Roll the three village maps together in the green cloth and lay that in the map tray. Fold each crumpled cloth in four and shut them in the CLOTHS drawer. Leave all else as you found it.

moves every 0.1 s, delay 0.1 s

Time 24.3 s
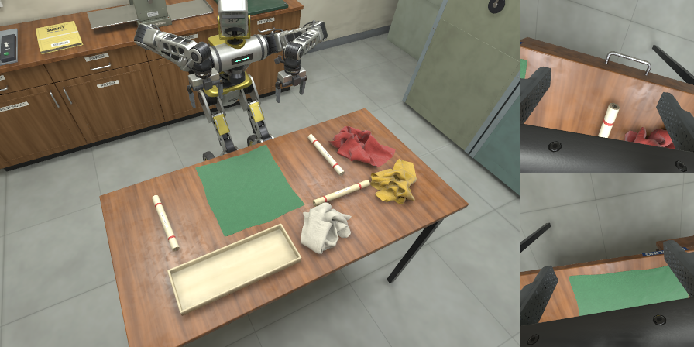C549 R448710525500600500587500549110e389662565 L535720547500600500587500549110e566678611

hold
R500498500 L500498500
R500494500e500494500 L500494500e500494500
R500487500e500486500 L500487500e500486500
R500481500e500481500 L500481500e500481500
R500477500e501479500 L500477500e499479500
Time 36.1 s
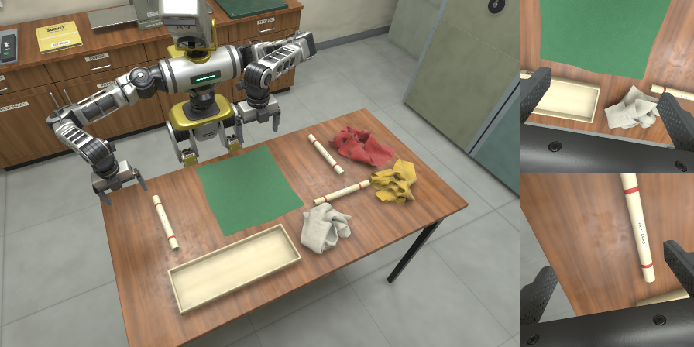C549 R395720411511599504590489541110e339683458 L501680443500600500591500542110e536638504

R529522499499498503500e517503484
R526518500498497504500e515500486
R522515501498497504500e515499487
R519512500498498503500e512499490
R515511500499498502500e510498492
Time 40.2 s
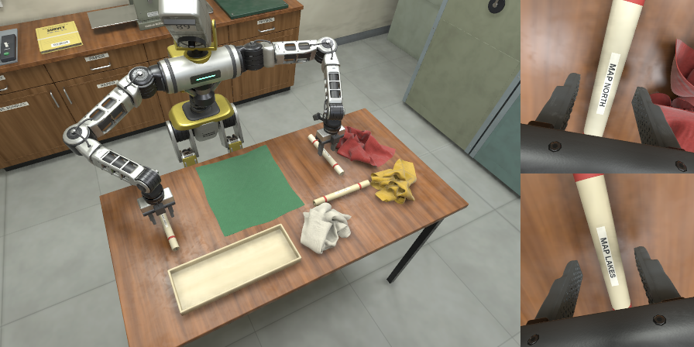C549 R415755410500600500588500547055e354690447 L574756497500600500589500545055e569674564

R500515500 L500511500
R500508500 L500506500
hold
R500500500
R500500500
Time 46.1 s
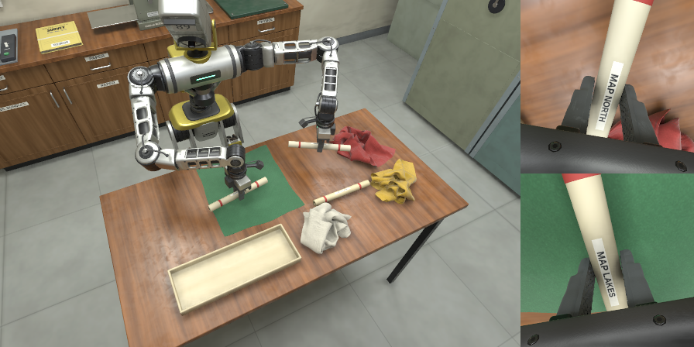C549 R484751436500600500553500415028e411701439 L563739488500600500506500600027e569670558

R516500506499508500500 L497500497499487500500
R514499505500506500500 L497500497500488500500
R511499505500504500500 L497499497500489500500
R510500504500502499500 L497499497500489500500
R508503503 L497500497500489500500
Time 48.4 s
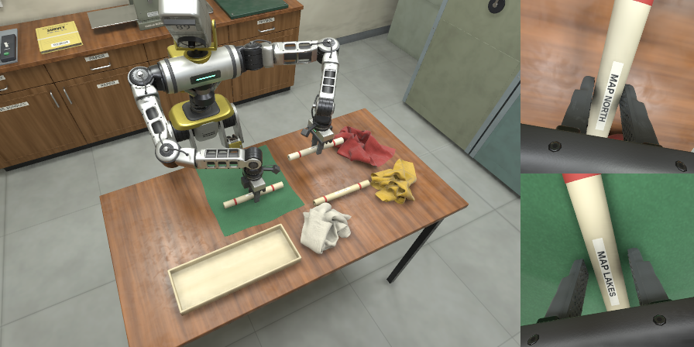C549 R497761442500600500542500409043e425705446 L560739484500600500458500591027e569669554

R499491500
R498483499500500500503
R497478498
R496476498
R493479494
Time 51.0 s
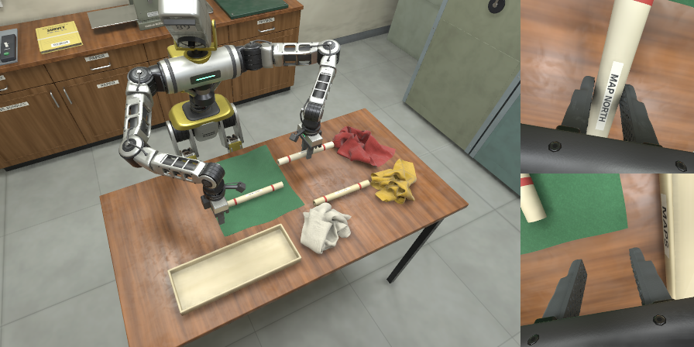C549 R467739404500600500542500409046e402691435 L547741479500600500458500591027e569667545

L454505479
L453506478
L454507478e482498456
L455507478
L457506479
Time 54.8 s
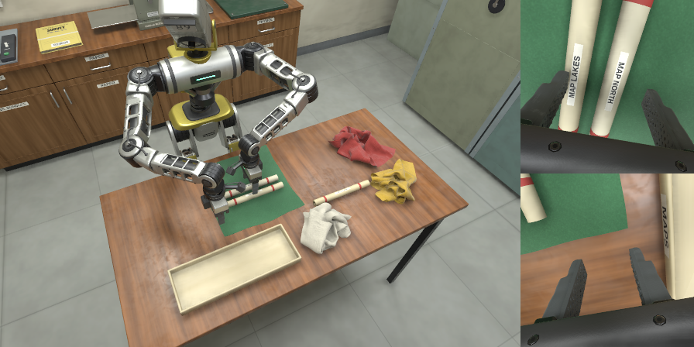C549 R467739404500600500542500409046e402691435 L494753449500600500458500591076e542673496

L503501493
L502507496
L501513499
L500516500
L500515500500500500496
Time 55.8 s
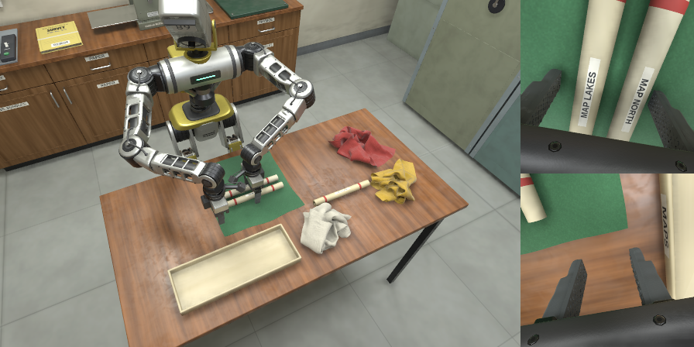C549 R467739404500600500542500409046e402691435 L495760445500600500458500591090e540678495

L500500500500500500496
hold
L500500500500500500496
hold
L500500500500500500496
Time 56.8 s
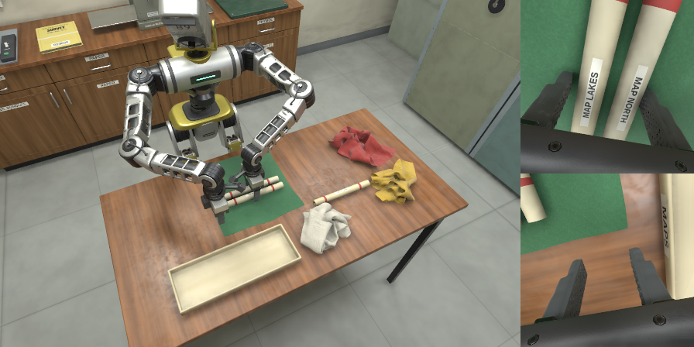C549 R467739404500600500542500409046e402691435 L495760445500600500458499591070e540678495

hold
L500500500500500500495
hold
L500500500500500500495
hold
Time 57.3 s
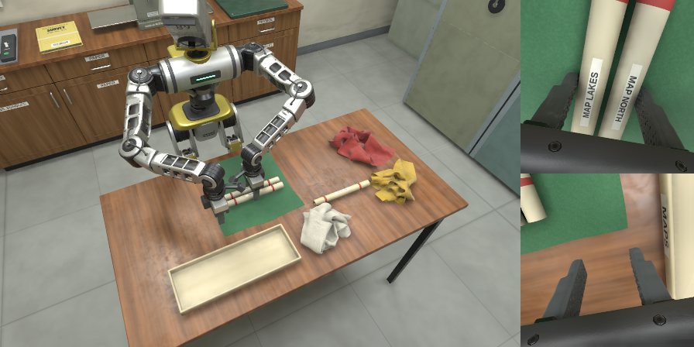C549 R467739404500600500542500409046e402691435 L495760445500600500458499591060e540678495

hold
hold
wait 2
L500500500500500500507
hold
hold
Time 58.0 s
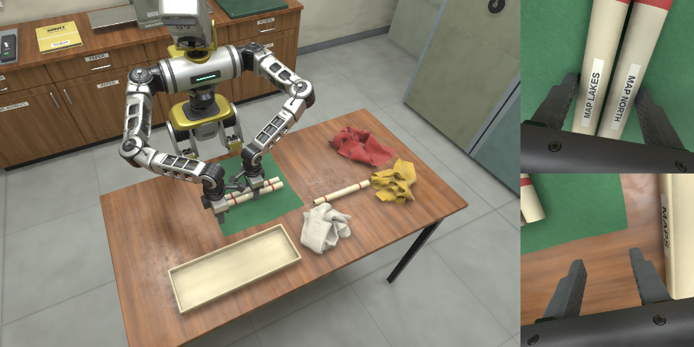C549 R467739404500600500542500409046e402691435 L495760445500600500458499591063e540678495

hold
L500500500500500500509
hold
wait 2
L501496500
L501489500
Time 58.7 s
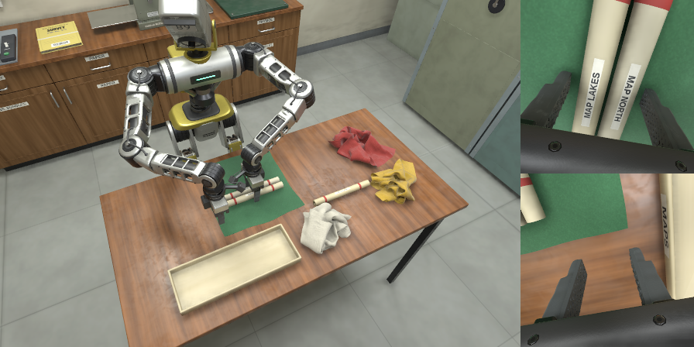C549 R467739404500600500542500409046e402691435 L495760445500600500458499591072e540678495

L502482500
L503477500
L507478501500500500497
L512483501
L518487501
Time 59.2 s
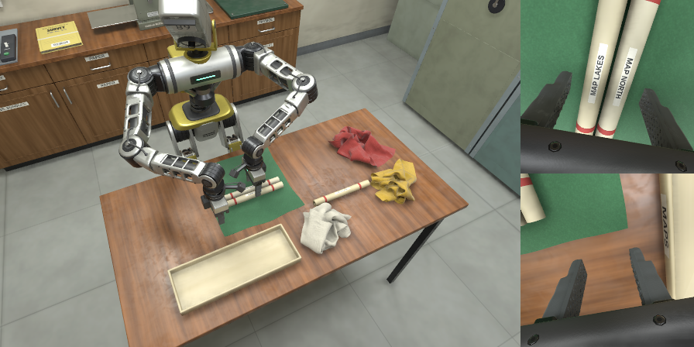C549 R467739404500600500542500409046e402691435 L497750445500600500458500591069e543673497

L525488502
L532488502500500500497
L538489502
L543491503
L546492503e517494522
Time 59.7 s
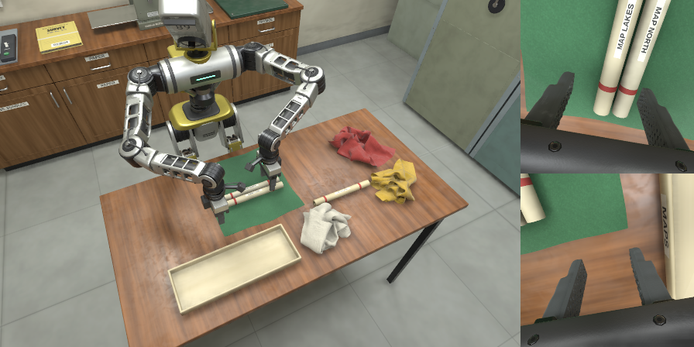C549 R467739404500600500542500409046e402691435 L512743446500600500458500591066e551669504

L547492503500500500496
L546493502
L544496502
L543497502500500499500
L541499501500500499496
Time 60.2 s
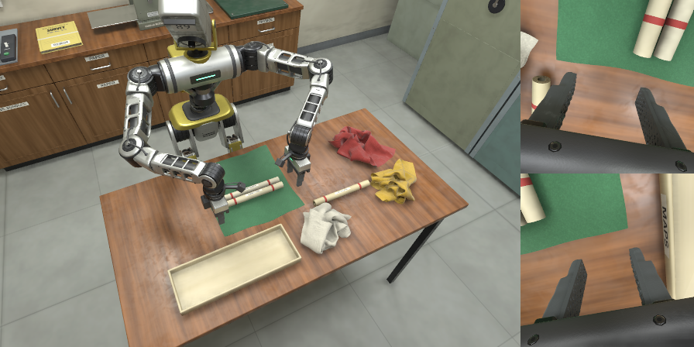C549 R467739404500600500542500409046e402691435 L538739448499600500458500591062e558668515

L540501499
L541504498
L542505498
L543506498500500500497
L542508497
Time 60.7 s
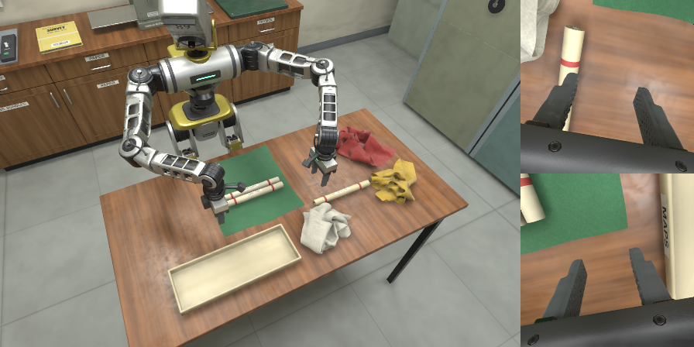C549 R467739404500600500542500409046e402691435 L561740447500600500458500591058e560671518

L539509496
L535510497
L527511498500500499497
L519511498
L512513498
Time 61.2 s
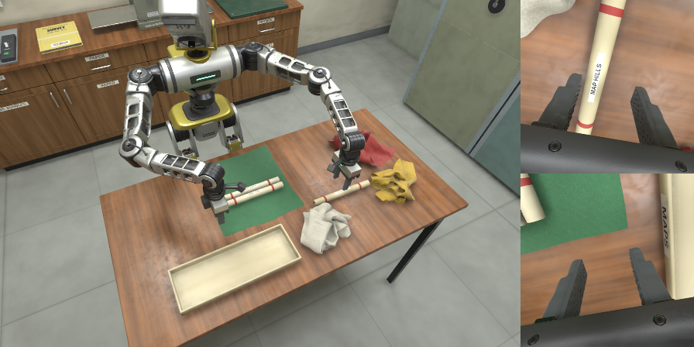C549 R467739404500600500542500409046e402691435 L581745446499600501458499591052e557677513

L507516499
L504519499
L502521499
L501520500
L501517500
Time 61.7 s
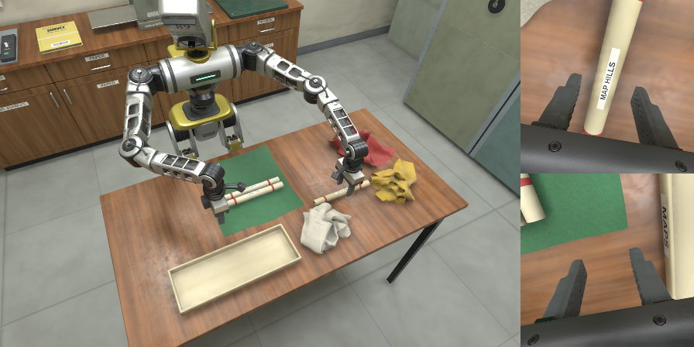C549 R467739404500600500542500409046e402691435 L585755446500600501458499591052e553683508

L501512500
hold
hold
hold
L501500500499500500496
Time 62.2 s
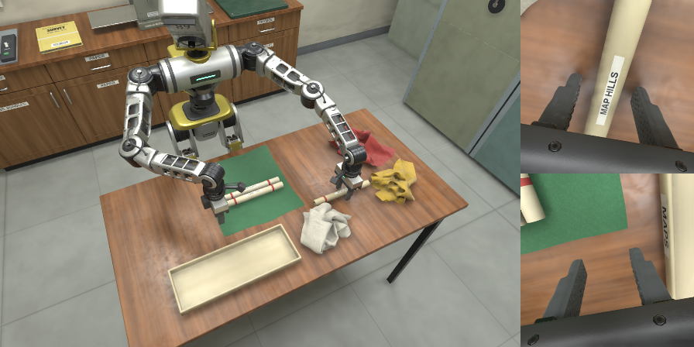C549 R467739404500600500542500409046e402691435 L585760446500600500458500591052e551687506

hold
L500500500500500500496
L499500500501500500496
L499500500500500500496
L500500500500500500496
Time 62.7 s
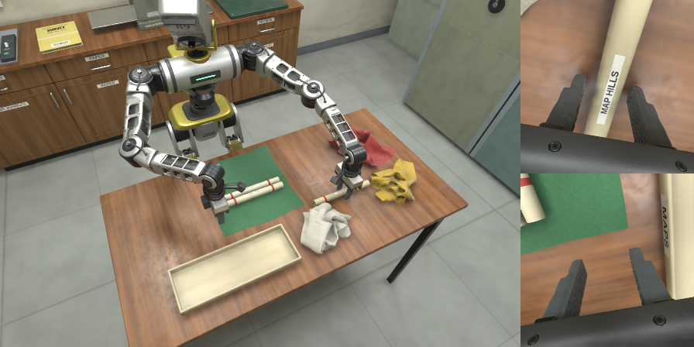C549 R467739404500600500542500409046e402691435 L585760446500600500458500591044e552686507

L501500501500500500496
L500500500500500500496
L500500500500500500496
L500500500500500500496
L500500500500500500496
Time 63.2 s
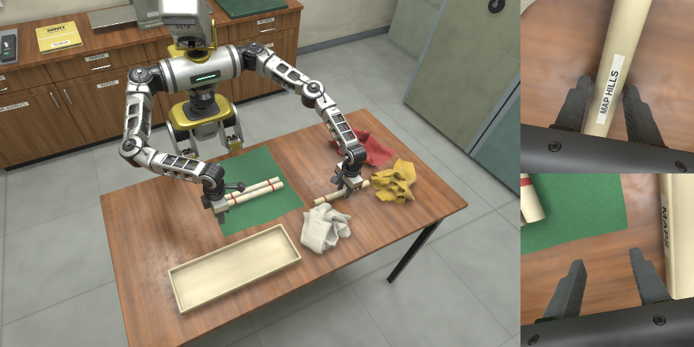C549 R467739404500600500542500409046e402691435 L585760446500600500458500591035e552686507

L500500500500500500496
L500500500500500500496
L500500500500500500496
hold
L500500500500500500496
hold
L500500500500500500505
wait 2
L496489502
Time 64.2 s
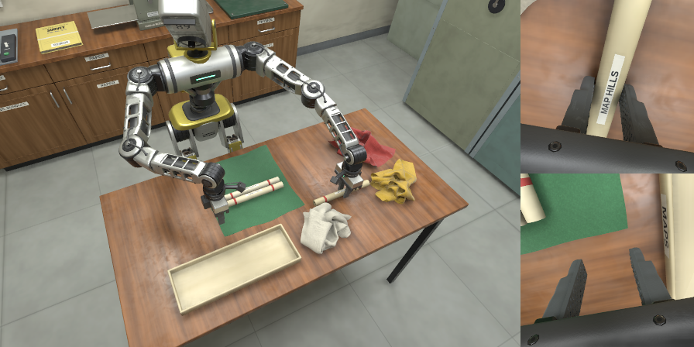C549 R467739404500600500542500409046e402691435 L585760446500600500458500591027e552686507

L492477505
R500500500 L491473507
L488477508
Re499500500 L483485507e510484515
L478493506e508486512
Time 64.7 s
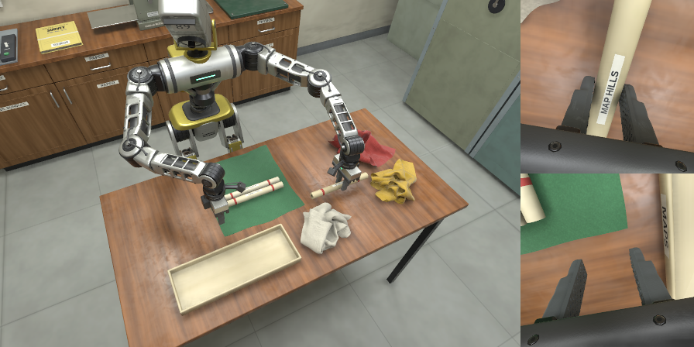C549 R467739404500600500542500409046e402691435 L581750448500600500458500591027e559679515

L471496505e506492510
L465496503e504493508
L459497502
L454497500
L451497499
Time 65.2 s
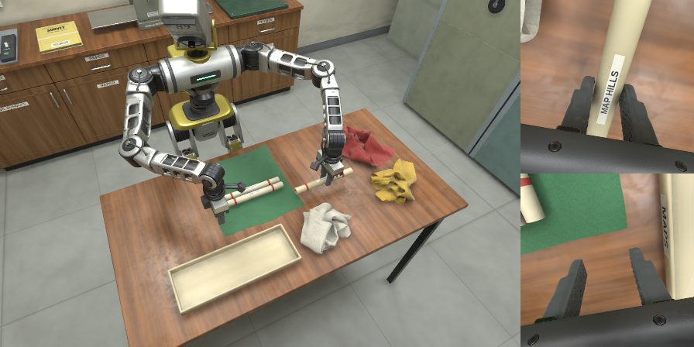C549 R467739404500600500542500409046e402691435 L564747451500600500458500591027e562673520

L448498499
L446498498
L446498497
L447498497e487494480
L448499497
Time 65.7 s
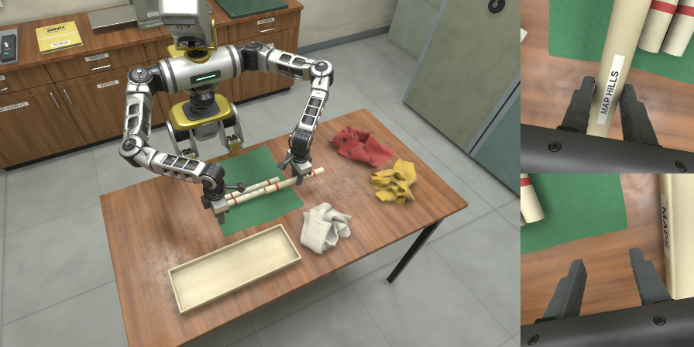C549 R467739404500600500542500409046e402691435 L535746450500600500458500591027e559671515

L451499497
L455499496
L460499496
L465499496
L473499496
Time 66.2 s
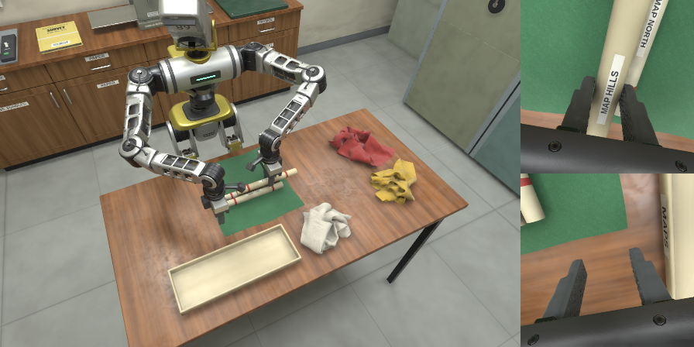C549 R467739404500600500542500409046e402691435 L509745448500600500458500591027e550670503

L480500497
L487502498
L491505498
L493508498
L493511498
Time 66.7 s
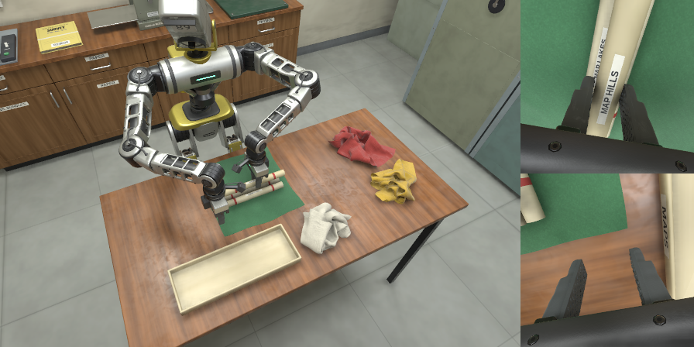C549 R467739404500600500542500409046e402691435 L499746446500600500458500591027e544671498

L494512498
L495512498
L497510499
L498507499
L499504499
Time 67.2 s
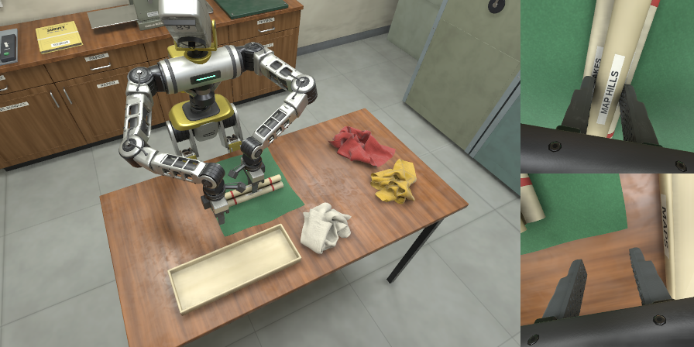C549 R467739404500600500542500409046e402691435 L496752445500600500458500591027e542674496

hold
hold
hold
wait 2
L500500500500500500510
L500500500500500500504
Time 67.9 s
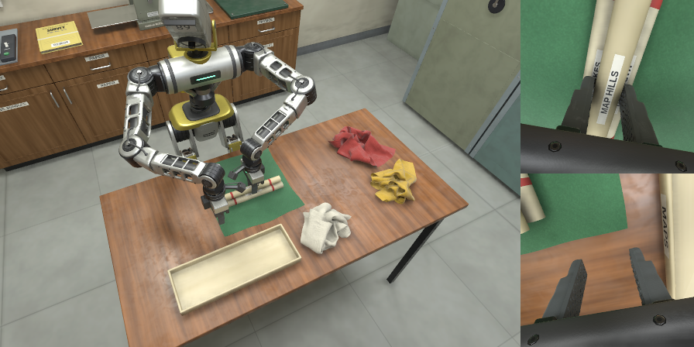C549 R467739404500600500542500409046e402691435 L495753445500600500458500591028e541675495

hold
L500500501500500500503
hold
L500500500
L500496499
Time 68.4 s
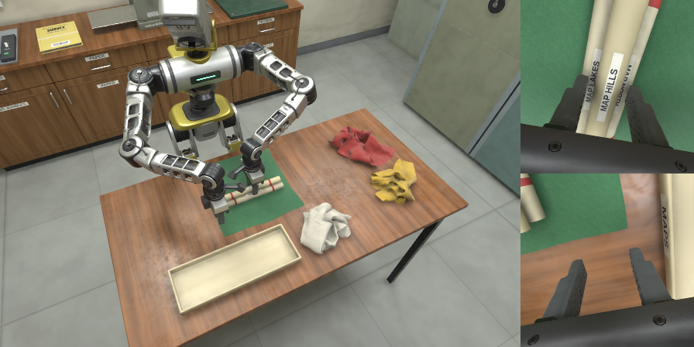C549 R467739404500600500542500409046e402691435 L495753445500600500458500591040e541675495

L500490500
L500485500
L500483500
L500486500
hold
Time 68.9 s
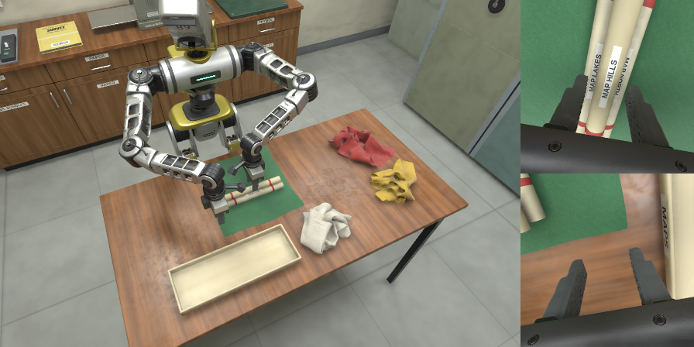C549 R467739404500600500542500409046e402691435 L495747445500600500458500591040e542672496

L500499500
hold
hold
R503503500500500500497 L513501496500500500497
R505507500 L526503493
R507509501500500500497 L537504491
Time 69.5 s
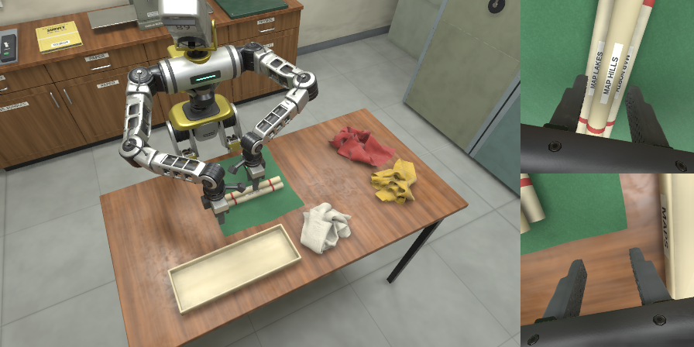C549 R468739404500600500542500409043e403691435 L497746444500600500458500591039e543671497

R508510500500500500496 L543504489e511501510
R508511500500500500497 L546505487
R509512500500500500496 L547505487500500500496
R509513500 L545505488
R508513501 L540505489
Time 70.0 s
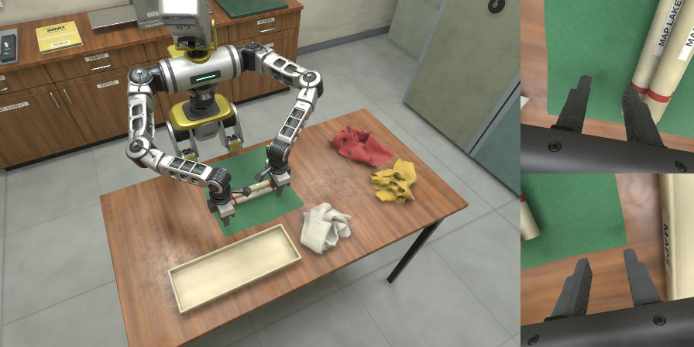C549 R472745404500600500542500409035e407693436 L521749438500600500458500591033e548673502

R505513500 L532507492
R504513500 L523507494
R503513500 L515509496
R502513499500500500497 L509511498
R501514499 L506514499
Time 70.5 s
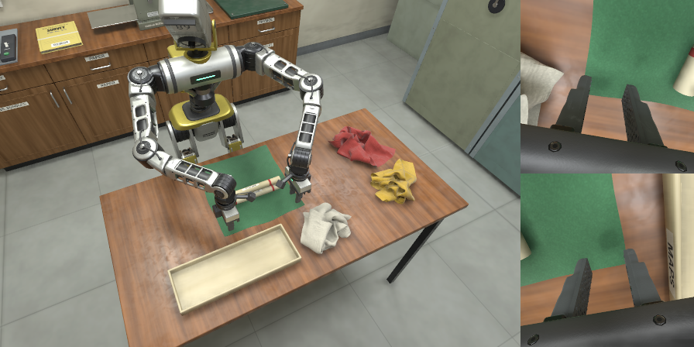C549 R475753404500600500542500409035e411696437 L537752434500600500458500591033e549677502

R501515500 L505515499
R501513500 L503514499
R501511500 L502511499
R500508499 L501509500
R500506500 L500507500
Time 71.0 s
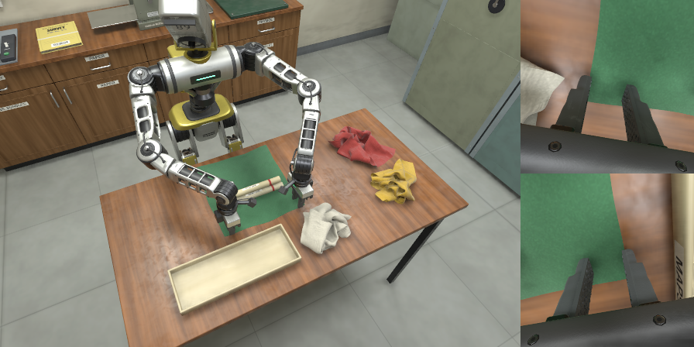C549 R476760404500600500542500409032e413698439 L539760434500600500458500591033e548682501

R500505500 L499505500
R500504500 L499504500500500500497
hold
hold
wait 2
R499503501500501500495 L500503501500500500496
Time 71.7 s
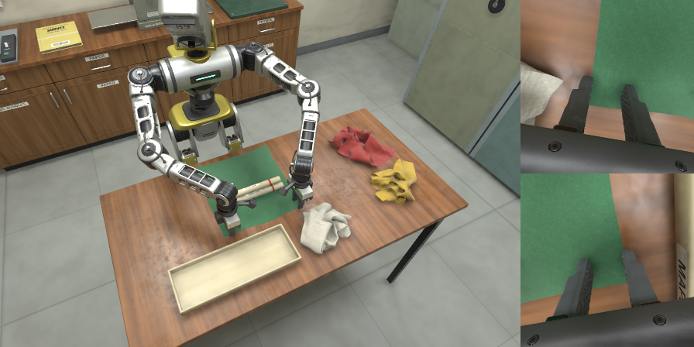C549 R476761404500600500542500409032e413699439 L539761434500600500458500591030e547683501

R499502502500501500490 L499503502500500500490
R499502502 L499502503
R499502502501500500494 L499502503500500500495
R498502503 L499502503
R498502503500500500495 L499502503501500500495
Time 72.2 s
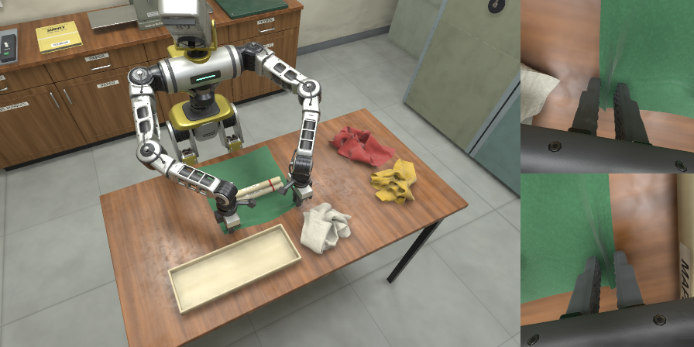C549 R475761405500600500542500409016e412699439 L539761434500600500458501591015e548682502

R498502502 L499502503
R498502502501500501497 L499502502500500500497
L500502503
R499502502500500500495 L500502503500500501495
R499502503 L499502503
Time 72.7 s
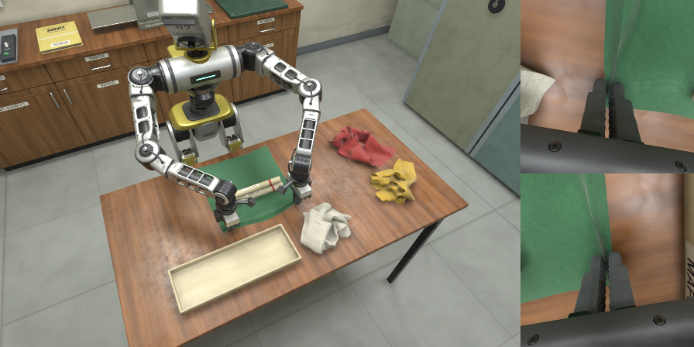C549 R475761406500600500542500409006e411699439 L538761435500600500458501591006e549682503

R498502503 L499502503501500500500
hold
hold
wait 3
R499497502 L499497502
R498491503 L498491503
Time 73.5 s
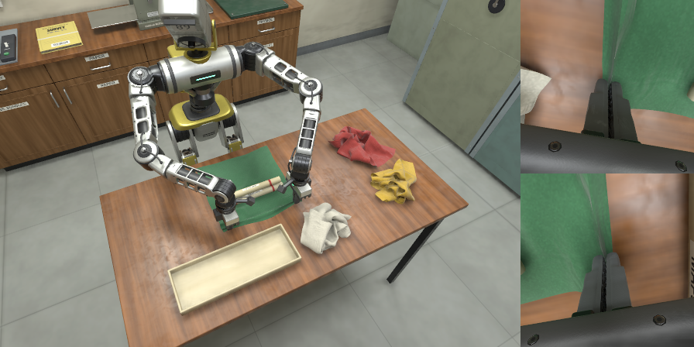C549 R475761407501600500542499409002e410700439 L538761436500600500458500591002e549682503

R497485504e495499498 L498485504
R497482506 L498483505499500500500
R496482508498500499500 L497482506497500499500
R496482508495500498500 L496481508495500498500
R495483510492500497500 L496482510493500496500
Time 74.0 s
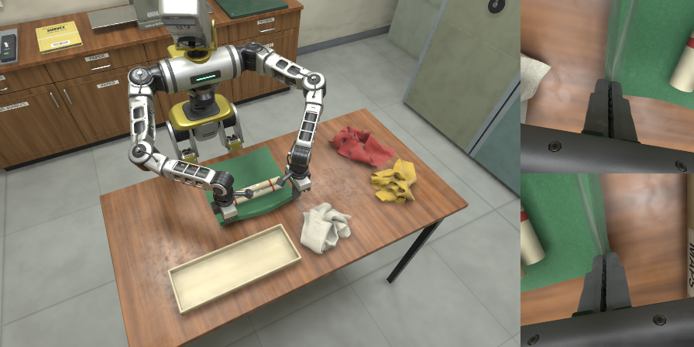C549 R473753409501600498542498409002e405699437 L537754439501600498458502591002e553677507

R495484512491500496500 L495484512491500496500
R494487513491500496500 L494487513491500496500e512484520
R494489514492500496500 L494489514492500496500e510487518
R493491515493500496500 L493491515493500497500e509492517
R493492515493500497500 L492492515492500497500
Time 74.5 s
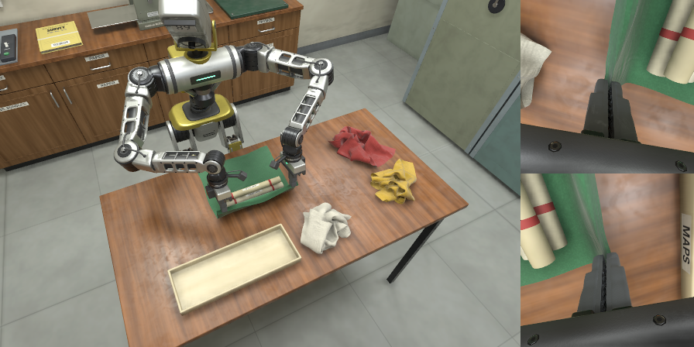C549 R470745416508598482541480411002e394698436 L534745445509598482459520589002e559669517

R493494515492500497500 L493494515492500496500
R493496515491500496500 L494496516492500496500
R492500516490500495500 L493499517490500495500
R492503517488500495500 L492502517488500494500
R493504516488500495500 L492505516488500494500
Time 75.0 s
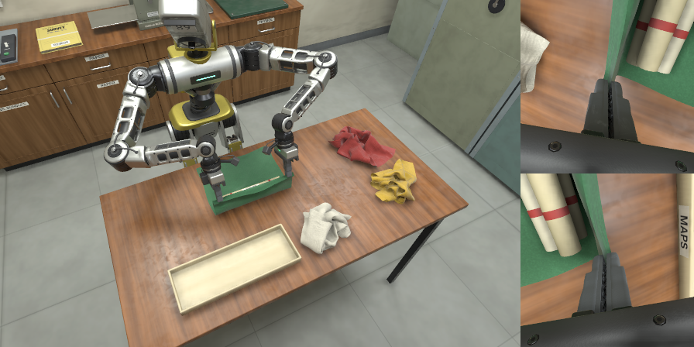C549 R466742425516593466539462416002e386699437 L530742454516593466461538584002e564668526

R494505514488500495500 L494505514488500495500
R495505511489500495500 L495506511489500495500
R496506509491500496500 L496506508491500496500
R496507506492500496500 L497506507492500496500
R497507505493500497500 L498506506493500496500
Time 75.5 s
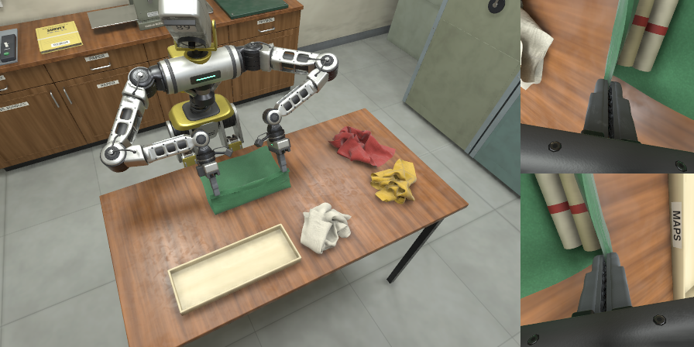C549 R463745432524581447534442426002e380703440 L526745461524581447466558574002e566673531

R498505505494500497500 L498505504494500497500
R499504504495500498500 L498504503495500498500
L499503502
hold
hold
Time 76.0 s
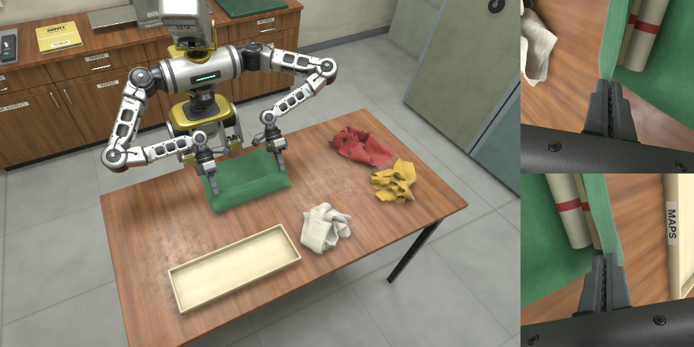C549 R462747434528574439531433432002e379707441 L525747464528574439469567568002e566678532

R500500500
R500500501
R499501502 L499501501
R499503503 L498502503e499500498
R498504504 L498503505e499501499
R498504505 L498503505e499501499
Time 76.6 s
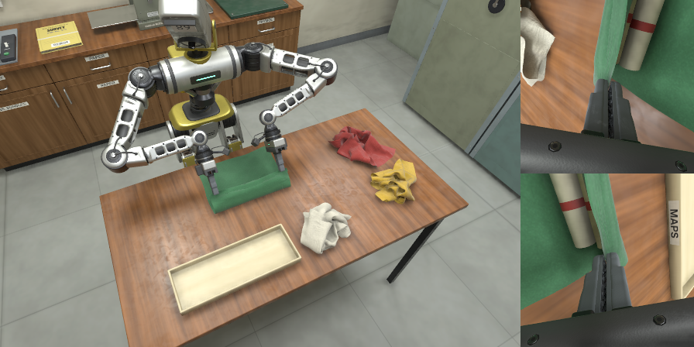C549 R461748435528575439531433432002e379707441 L525748464528575439469567568002e566678531

R498503504 L498504505
R498502503 L498503503
R499501502
L500500501
hold
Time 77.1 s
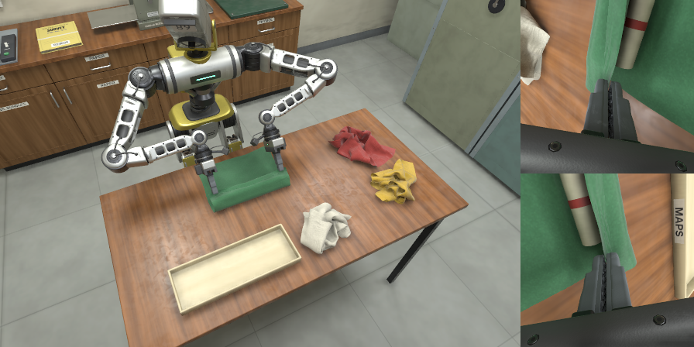C549 R460749437528575439531433432002e379708442 L524750466528575440469567568002e566679531

L500500500
R500500500
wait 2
R499500500500500500510 L500500500500500500510
R499500501500500500516 L500500501500500500516
hold
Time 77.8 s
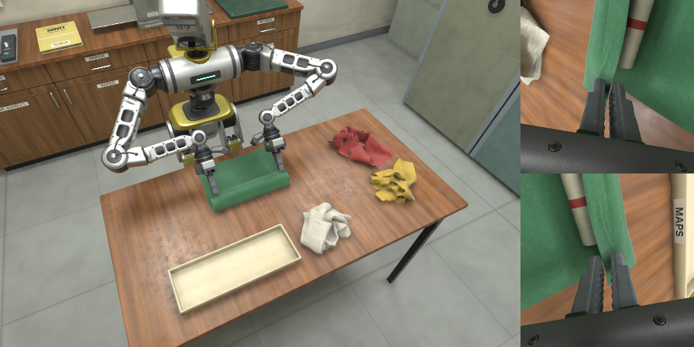C549 R460749437528575439531433432018e379708442 L524750466528575440469567568018e566679531

R500500501500500500506 L499500502500500500506
R500500501
R500499501 L500499501
hold
R500500500
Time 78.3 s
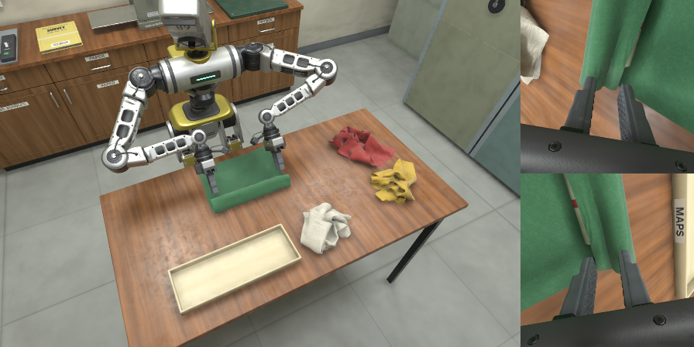C549 R460749437528575440531433432024e379708442 L524749467528575440469567568024e566679532

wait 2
R498498503503500501503 L498498503503500501503
R497495507506500503504 L497496507506500503504
R495494509508500504500 L495494509508500504500
R495494511510500504500 L495494511510500505500
R494495512511500505500 L494495512511500505500
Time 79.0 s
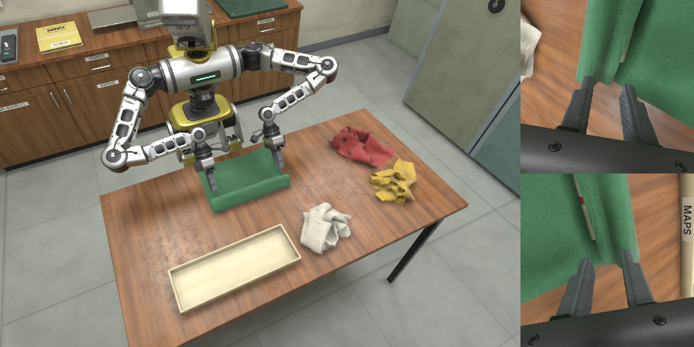C549 R459748440525580446534440427028e379707441 L523748470525580446466560573028e567676533

R494497514511500505500 L493497514511500505500
R493500517512500505503 L492500517512500505503
R490503521513500506500 L491503521513500506500
R488505526514500507500 L488505526514500506500e500494500
R486506530514500507500 L486507530514500506500
